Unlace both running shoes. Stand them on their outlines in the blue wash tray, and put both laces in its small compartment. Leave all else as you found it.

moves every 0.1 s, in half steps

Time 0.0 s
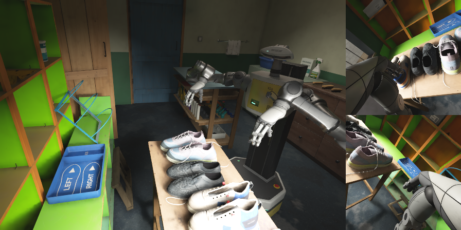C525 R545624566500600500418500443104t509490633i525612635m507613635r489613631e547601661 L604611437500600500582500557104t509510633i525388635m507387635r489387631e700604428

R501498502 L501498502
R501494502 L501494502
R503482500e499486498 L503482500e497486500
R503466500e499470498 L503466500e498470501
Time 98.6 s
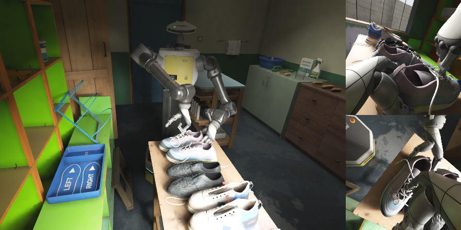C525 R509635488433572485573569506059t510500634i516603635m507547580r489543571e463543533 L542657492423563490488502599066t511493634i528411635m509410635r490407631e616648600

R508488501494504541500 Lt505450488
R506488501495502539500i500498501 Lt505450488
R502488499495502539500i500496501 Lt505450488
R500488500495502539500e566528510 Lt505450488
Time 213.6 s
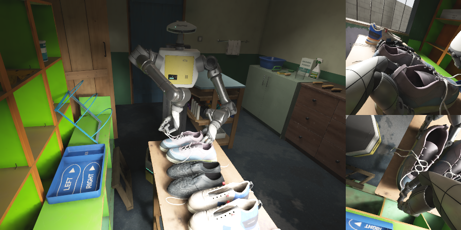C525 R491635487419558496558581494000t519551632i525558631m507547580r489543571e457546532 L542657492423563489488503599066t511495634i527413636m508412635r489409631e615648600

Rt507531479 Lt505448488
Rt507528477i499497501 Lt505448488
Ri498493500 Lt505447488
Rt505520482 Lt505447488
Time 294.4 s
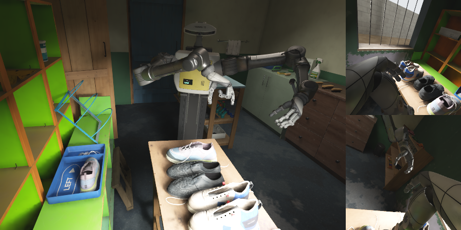C525 R565583469508599491597490476058t510500634i516602635m507547580r489543572e465566516 L631598464423564505507501600071t511493634i525405635m506406635r489405632e690539564

B491500535
B492500527
B495500518
B497499510
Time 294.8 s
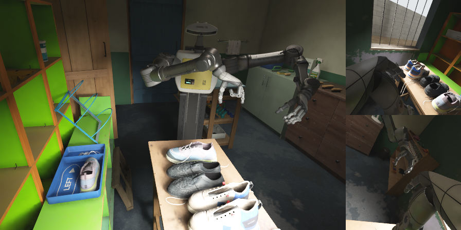C525 R577583474509599491598490483058t510500634i516602635m507547580r489543572e475566513 L643598473423564499500501600071t511493634i525405635m506406635r489405632e695539579

hold
hold
hold
hold
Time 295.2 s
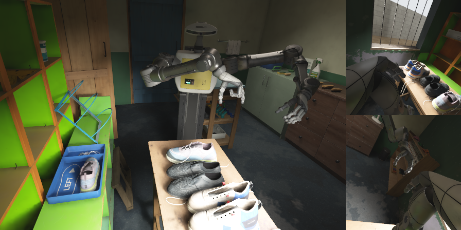C525 R577583474509599492598490484058t510500634i516602635m507547580r489543572e475566513 L643598473423564499499500600071t511493634i525405635m506406635r489405632e695539580

hold
hold
hold
hold
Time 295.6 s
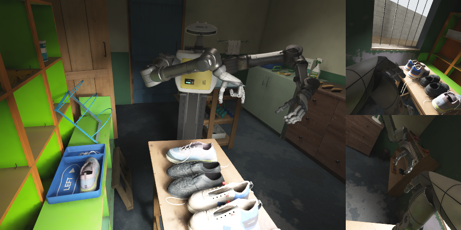C525 R577583474509599492598490484058t510500634i516602635m507547580r489543572e475566513 L643598473423564499500500600071t511493634i525405635m506406635r489405632e695539581

R484508502 L483504501t499504500i500496500m500496500r500496500
R470518501 L466512499t499506500i500494500m500494500r500494500
R449530497 L445522497
R435538495 L429528494m500497500
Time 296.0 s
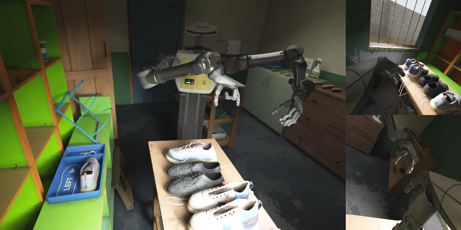C525 R570588473509599491598490483058t510500634i516602635m507547580r489543572e470569514 L635601472423564500500500600082t511498634i525400635m506400635r489399632e695539578

R424550493 L415534492
R417556494 L405538493
R412560495 L401542493
R411560493 L400544492
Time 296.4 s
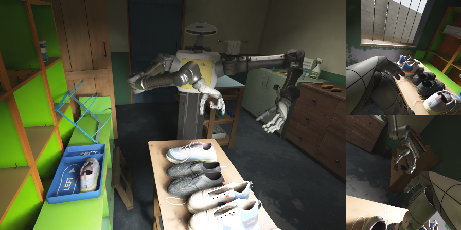C525 R552600471509599491598489483058t510500634i516602635m507547580r489543572e456578519 L616610470423564500500500600083t510499634i525400635m506399635r489399632e693544568

R411558493 L400544492500500500500
R411558493 L403544492
R410558492 L401542491
R410560492500502500500 L401542491
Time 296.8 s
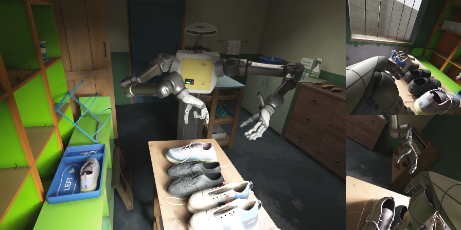C525 R534612469509599491598489483058t510500634i516602635m507547580r489543572e443587526 L595620467423564500500500600083t510499634i525400635m506399635r489399632e692562558

R411560493 L401540491
R414558494 L404540491
R422552495 L413536492e456568443
R435544495 L425532495e456556450
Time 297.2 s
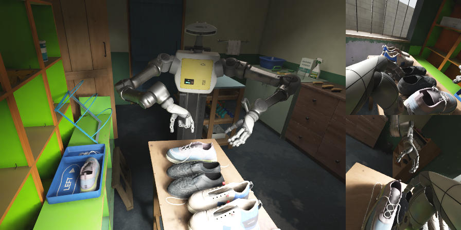C525 R517624467510599491598489483058t510500634i516602635m507547580r489543572e433594534 L576628465423564500500500600083t510499634i525400635m506399635r489399632e684579546

R450532498 L444524496499502498500e467540465
R464522500 L460516498e472534474
R483510501 L480506500e483518485
Le492508493
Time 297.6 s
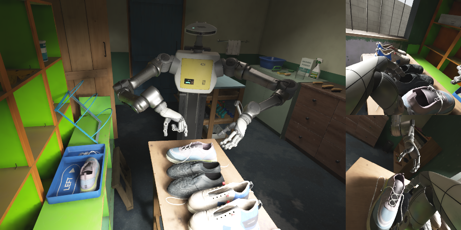C525 R511629467509599491598489483058t510500634i516602635m507547580r489543572e430597538 L569631464424565501501500600083t510499634i525400635m506399635r489399632e679585541

hold
R500498503 L500498503
hold
hold
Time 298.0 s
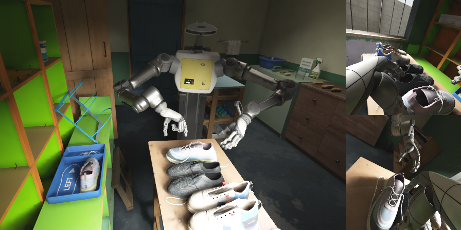C525 R511629467509599491598489483058t510500634i516602635m507547580r489543572e430597538 L569631464424565501501500600083t510499634i525400635m506399635r489399632e679586541

L493516501
L487536500
L477558500501500502500
L470568501e468566492
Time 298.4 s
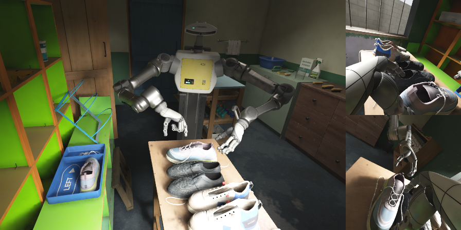C525 R511629467509599491598490483058t510500634i516602635m507547580r489543572e430597538 L566640464423564501501499600083t510499634i525400635m506399635r489399632e676592540

L464564500e464564490
L460550501e463556488
L457540503e463550488
L455534504e463546488
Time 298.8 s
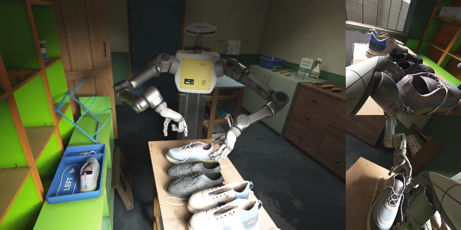C525 R511629467509599491598490483058t510500634i516602635m507547580r489543572e430597538 L558651463423564501501499600083t510499634i525400635m506399635r489399632e669604539

L460530504e464540490
L467524503e468534492
L480512503e479518493
hold
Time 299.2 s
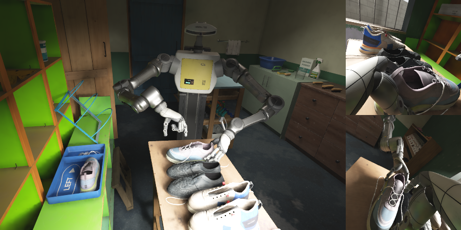C525 R511629467509599491598489483058t510500634i516602635m507547580r489543572e430597538 L552655464423564501501499600083t510499634i525400635m506399635r489399632e664611537

hold
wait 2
L500498500
L503498500
L503498500
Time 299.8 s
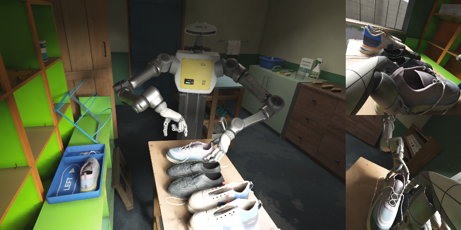C525 R511629467509599491598489483058t510500634i516602635m507547580r489543572e430597538 L552655464423564501501500600083t510499634i525400635m506399635r489399632e664611537

hold
hold
R501508502 Lt500499500i500504500m500503500r500503500
R501520502 Lt500497500i500505500m500505500r500504500
R501528502 Li500505500m500505500r500504500
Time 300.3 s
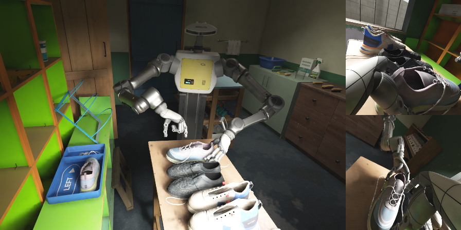C525 R511631467509599491598489483058t510500634i516602635m507547580r489543572e430598538 L552655463423564501501500600079t511498634i525403635m506402635r489401632e664611537

R501528502 Lt500497500i500505500m500505500r500504500
R502526503 L500498503t500497500i500505500m500505500r500504500
R502526503 Li500505500m500505500r500505500
R501526502500502500500 L500500503498502501500t500497500i499500500m500505500r500505500
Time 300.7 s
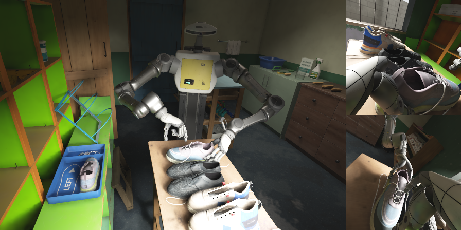C525 R512637467509599491598489483058t510500634i516602635m507547580r489543572e431601539 L552655463423564501501500600071t511495634i525407635m506407635r489406632e664611537

R501522502 Lt500495500i500504500m500502500r500506500
R501512502 Lt501476498i499513499m500505499r500503500
Lt503460494i499523498m500510498r500505499
Lt503455491i498525496m500512497r500506499
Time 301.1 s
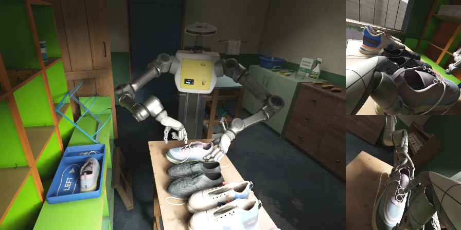C525 R512640467509599491598489482058t510500634i516602635m507547580r489543572e432602539 L552656464423564501502500600067t512492634i525409635m506409635r489408631e664611538

L500498503t504454490i498527496m500515497
Lt504454490r500507500
Lt503455490i499527496
Lt503455490
Lt503455489
Lt503455490
R501498502 Lt503455490
Lt503455490
Lt503455490
Lt503455490
Lt503455490
L500500503t503455490
L500506503t503455490
L500510503t503455490
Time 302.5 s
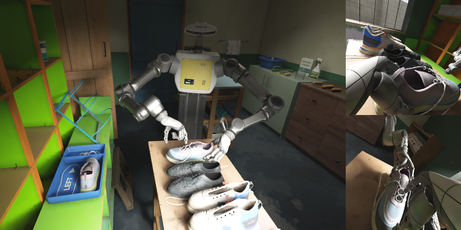C525 R512640467509599491598489482058t510500634i516602635m507547580r489543572e432602539 L552656464423564501502500600066t512492634i525409635m507409635r489408631e664611538

L500510503t503455490
L498512501t503455490
L498514501t503455490
Lt503454490
Lt503454490
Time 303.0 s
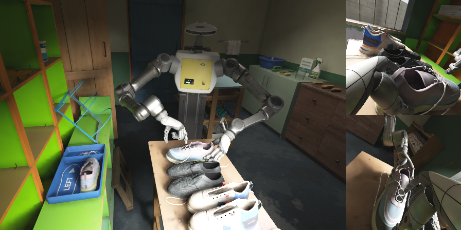C525 R512640467509599491598489482058t510500634i516602635m507547580r489543572e432602539 L552656464423563501502500600066t512492634i526409635m507409635r489408631e664612538

R500498500 Lt503454490
Lt503454490
Lt503454490
R497506500 Lt503454490
R493520501500498500500 L500516503t503454490
R491528502 Lt503454490
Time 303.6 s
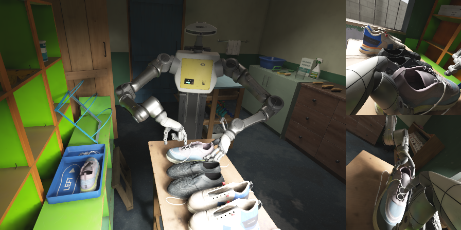C525 R511642467509599491598489483058t510500634i516602635m507547580r489543572e432603540 L552656464423563501502500600066t512492634i526409635m507409635r489408631e664612538

R494530502 Lt504454490
R498528501 Lt504454490
R500528500 Lt504454490
R500524500500500503500 Lt504454490
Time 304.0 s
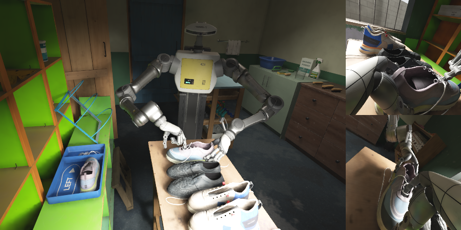C525 R511648467509599491598489483059t510500634i516602635m507547580r489543572e433606541 L552656464423563501502500600066t512492634i526409635m507409635r489408631e664612538

R500518500501500507500 L498514501t504454490
R503508500503500513500 Lt504454490
R503496500504500525500e518472471 Lt504454490
R504488499507500535500 Lt504454490
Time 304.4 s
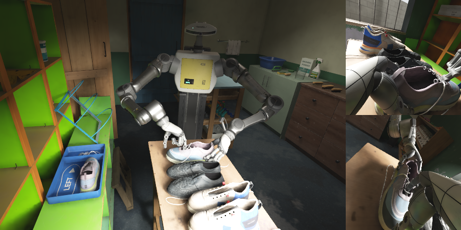C525 R511648467498600493599501483059t510500634i516604635m507547580r489543572e434604538 L552656464423563501502500600066t512492634i526409635m507409635r489408631e664612538

R506482498508502539500i500498501 L500516503t504454490
R506480498508502542500i501497501 Lt504454490
R504482499506500541500 Lt504454490
R503484498506500541500i500495501 Lt504454490
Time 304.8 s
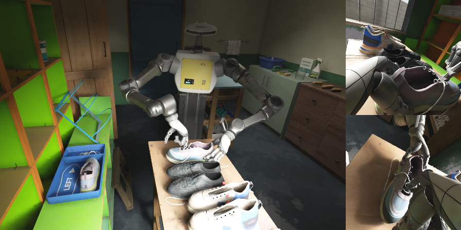C525 R511644467471596498594528483060t510500634i516604635m507547580r489543572e441592529 L552656464423563501502500600066t512492634i526409635m507409635r489408631e664612538

R503484498506502541500 Lt504454490
R506484498506502541500 Lt504454490
R509484498506500541500i500494501 Lt504454490
R512482499506500541500i500493501 Lt504454490
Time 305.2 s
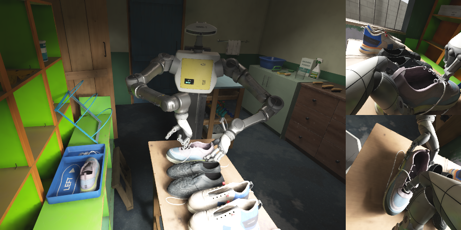C525 R512641466445584502583554485060t510500634i516605635m507547580r489543572e452582521 L552656464423563501502500600066t512492634i526409635m507409635r489408631e664612538

R512482499506500541500i500492501 Lt504454490
R513482497505500539500i500492500 Lt504454490
R513480497504498538500 Lt504454490
R512478499504496538500i500491501 Lt504454490
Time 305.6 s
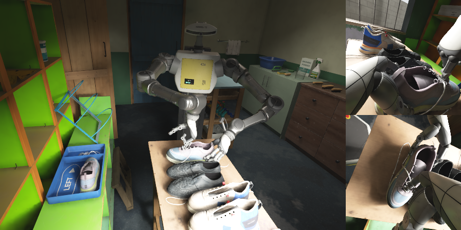C525 R514636466424565504564575488059t510500634i516602635m507547580r489543572e467575515 L552656463423563501502500600066t512492634i526409635m507409635r489408631e664612538

R509478498504498540500i500491501 Lt504454490
R504484499504500538500 Lt504454490
R497488500504502535500i500491501 Lt504454490
R486486501502504526500 Lt504454490
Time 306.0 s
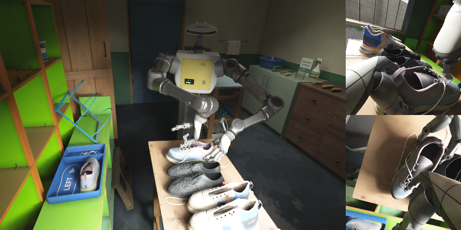C525 R514633466410543506543590490060t510500634i516605634m507547580r489543572e482571512 L552656464423563501502500600066t512492634i526409635m507409635r489408631e664612538

R476482501501506517500 Lt504454490
R466478501500506510500i500487502 Lt504454490
R460476501501506507500i500482503 Lt504454490
R466480501500506503500i500478504 Lt504454490
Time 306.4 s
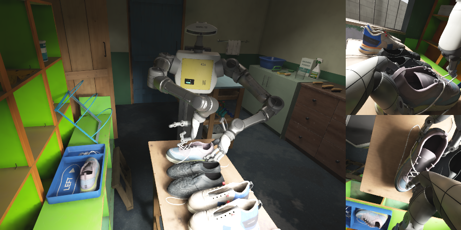C525 R509629466408538510537592489065t510500634i517614632m507547580r489543572e483569512 L552656464422563501502500600066t512492634i526409635m507409635r489408631e663612538

R476488501500504503500i500474504 Lt504454490
R486494501i500471504 Lt504454490
Ri500472503 Lt504454490
Ri500476502 Lt505452488i497531494m499518497
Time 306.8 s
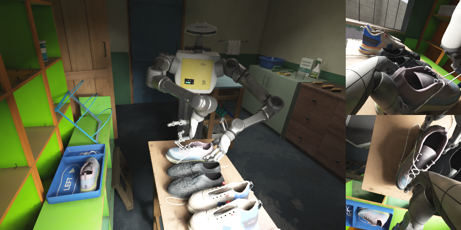C525 R508628466408538511536592489057t510500634i516600636m507547580r489543572e481568512 L552656464422563502502500600066t512492634i526409635m507409635r489408631e663612538

Lt505452488
Ri500484501 Lt505452488
Ri500488500 Lt505451488m499518497
Ri500491500 Lt505451488
Ri500493500 Lt505451488m499519496
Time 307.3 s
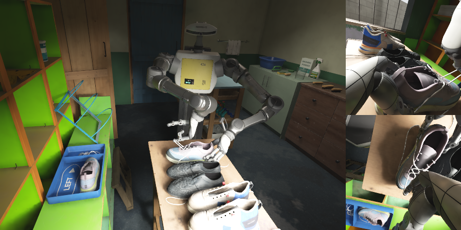C525 R507628466408537511536593489054t510500634i516592636m507547580r489543572e481568512 L552656464423563501502500600066t512492634i526410635m507410635r489408631e663612538

Ri500496500 L500518503t505451488
Ri500498500 Lt505451488
Ri501500500 Lt505451488
Ri500501500 Lt505451488
Ri500503500 Lt505451488
Ri500503500 Lt505451488
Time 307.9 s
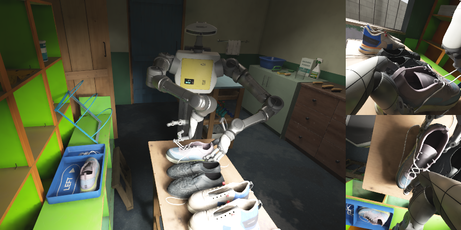C525 R507627466408537511536593489055t510500634i516596636m507547580r489543572e481568512 L552656464423563501502500600066t512492634i526410635m507410635r489408631e663612538

R494498502499500498500i500504500 Lt505451488
R484494502498500497500i500504500 Lt505451488
R474490502498500494500i500503499 Lt505451488
R468488502498502491500i500501499 Lt505451488
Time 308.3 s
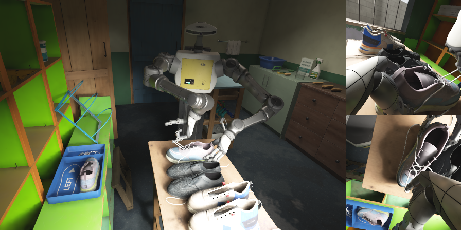C525 R504626466409540510539591487060t510500634i516606635m507547580r489543572e477567513 L552656463422563501502500600066t512492634i526410635m507410635r489408631e663612538

R474490502497502490500 Lt505451488
R487498503496500482500i500493501 Lt505451488
R500506503497498477500i500489502 Lt505451488
R504516502497498477500i500490502 Lt505451488
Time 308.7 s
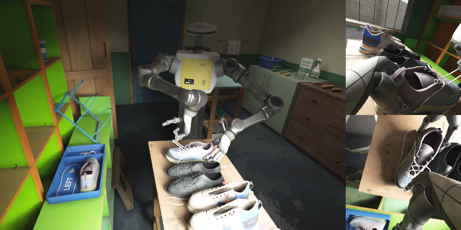C525 R503627466415552509551585486059t510500634i516603635m507547580r489543572e469567514 L552656464423563501502500600066t512492634i526410635m507410635r489408631e663612538

R503524500498500481500i500492502 Lt505451488
R493528501499500488500 Lt505451488
R484526502i500501500 Lt505451488
R478526502i500504499 Lt505451488
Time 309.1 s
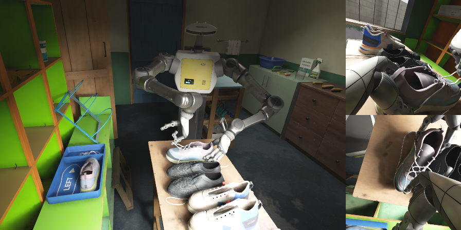C525 R501633466419558508556581485057t510500634i516598636m507547580r489543572e464571515 L552656463423563501502500600066t512492634i526410635m507410635r489408631e663612538

R480520500 Lt505451488
Lt505451488
Ri500501500 Lt505451488
Lt505451488
Lt505451488
R498500501 Lt505451488
Lt505451488
R497502500 Lt505451488
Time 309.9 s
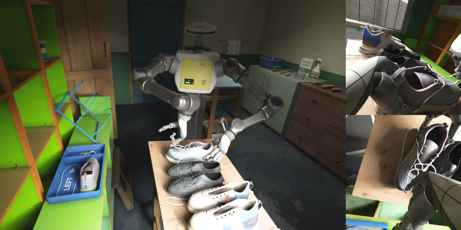C525 R500635466419558508556581485058t510500634i516602635m507547580r489543572e462572516 L552656463423563501502500600066t512492634i526410635m507410635r489408631e663612538

Lt505451488
Lt505451488
Lt505451488
Lt505451488
Rt501503500i505499500 Lt505451488
Rt503519500i507485501 Lt505451488
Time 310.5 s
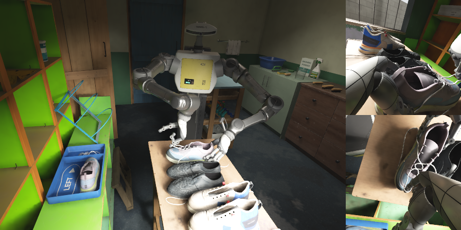C525 R499635466419558508556581485056t511502634i519601636m507547580r489543572e462572516 L552656463423563501502500600066t512492634i526410635m507410635r489408631e663612538

Rt506534500i507482501 Lt505451488
Rt505532500i505481500 Lt505451488
R498500501t505527498i504482498 Lt505451488
Rt505524496i502482498 Lt505451488
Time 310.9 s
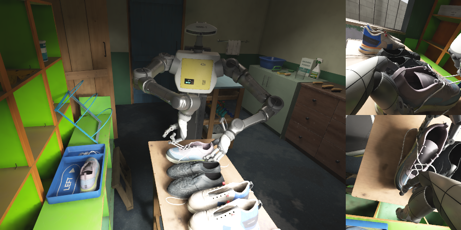C525 R500635466419558508556581485009t517539634i527582636m507547580r489543572e462572516 L552656463423563501502500600066t512492634i526410635m507410635r489408631e663612538

Ri499482497 Lt505451488
Ri498483496 Lt505451488
Ri498483495 Lt505451488
Ri497484494 Lt505451488
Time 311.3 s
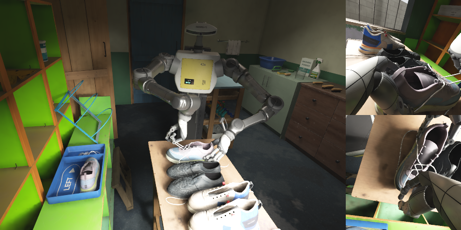C525 R500635466419558508556581485000t519552630i526567632m507547580r489543572e462572516 L552656463423563501502500600066t512492634i526410635m507410635r489408631e663612538

Ri497484494 Lt505451488
Ri497485493 Lt505451488
Ri497485493 Lt505451488
Ri497485492 Lt505451488
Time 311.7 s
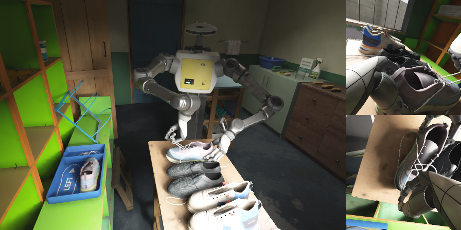C525 R500635466419558508556581485000t519549632i524560630m507547580r489543572e462572516 L552656463423563501502500600066t512492634i526410635m507410635r489408631e663612538

R490494500499500496500i498485492 Lt505451488
R480486500498500491500i499485492 Lt505451488
R473482501497498487500i499485491 Lt505451488
R468478502499498486500 Lt505451488
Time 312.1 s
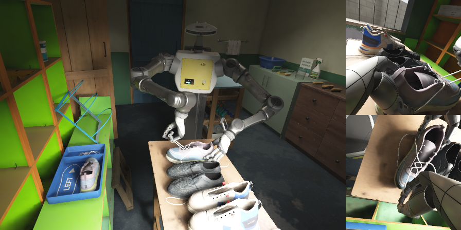C525 R497633466423563507562577485000t518547632i521557628m507547580r489543572e458572517 L552656463422563501502500600066t512492634i526410635m507410635r489408631e663612538

R463476501499498486500 Lt505451488
R462474500499498486500i502486491 Lt505451488
R460474501498500484500 Lt505451488
R457476500498500484500 Lt505451488
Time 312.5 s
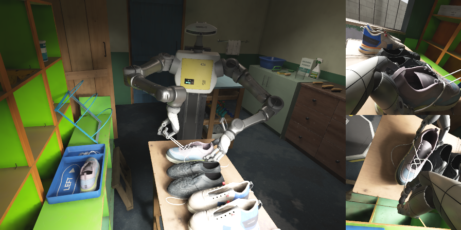C525 R491629466429571505569570484000t518546633i523555626m507547580r489543572e448570521 L552656463422563501502500600066t512492634i526410635m507410635r489408631e663612538

R453476501499500486500 Lt505451488
R450476498497498487500 Lt505451488
R450478498497500487500t502508497 Lt505451488
R452480500499500488500t501507498 Lt505451488
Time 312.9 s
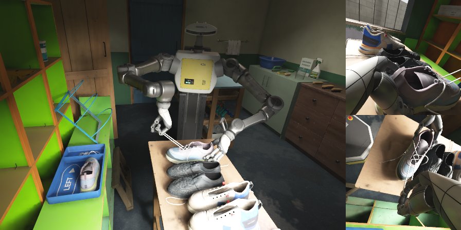C525 R482625466436577504575564484000t518546633i524555625m507547580r489543572e439569526 L552656464423563501502500600066t512492634i526410635m507410635r489408631e663612538

R452480500500500487500t501505498 Lt505451488
R453478498499498488500t501504499 Lt505451488
R453480498499498488500t501504499 Lt505451488
R456482499499500488500 Lt505451488
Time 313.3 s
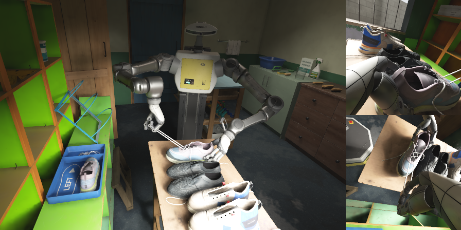C525 R474622465442581503580558484000t518545633i524555625m507547580r489543572e432569530 L552656464423563501502500600066t512492634i526410635m507410635r489408631e663612538

R464486500t501504499 Lt505451488
R480490500499500496500t501503499 Lt505451488
Lt505451488
Ri498488493 Lt505451488
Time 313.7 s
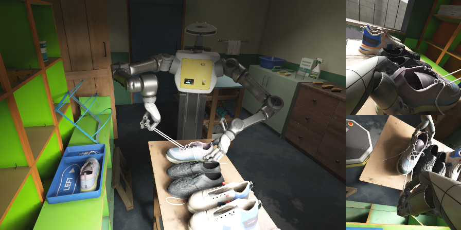C525 R471621465444583502582555484000t517543634i523552624m507547580r489543572e429568533 L552656464423563501502500600066t512492634i526410635m507410635r489408631e663612538

R497498500t501505499i498488493 Lt505451488
R498498501 Lt505451488
R503496510498496494500i498488493 Lt505451488
R509492521496492488500t501505499 Lt505451488
R514490535495486481500i498488492 Lt505451488
